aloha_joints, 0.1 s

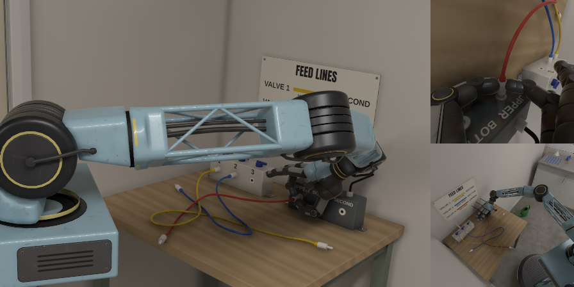R joints 9 84 62 62 -20 61 -92, 789 429 43, -33 64 -69, -31 62 72, 7, tips 0 -16 157, 30 95 176, 0 14 160, -30 95 176. Torso joints 594. Base. Camera 12 -928 629, 35 90 -27, 94 -34 6
[0.164, 1.463, 1.084, 1.088, -0.342, 1.062, -1.604, 0.04, 0.000, -0.016, 0.157, 0.030, 0.095, 0.176, 0.000, 0.014, 0.160, -0.030, 0.095, 0.176, 0.594, 0.000, 0.000, 0.000]

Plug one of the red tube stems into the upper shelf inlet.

[0.158, 1.467, 1.085, 1.074, -0.341, 1.072, -1.608, 0.00, 0.000, 0.001, 0.147, 0.030, 0.095, 0.176, 0.000, -0.014, 0.140, -0.030, 0.095, 0.176, 0.594, 0.000, 0.000, 0.000]
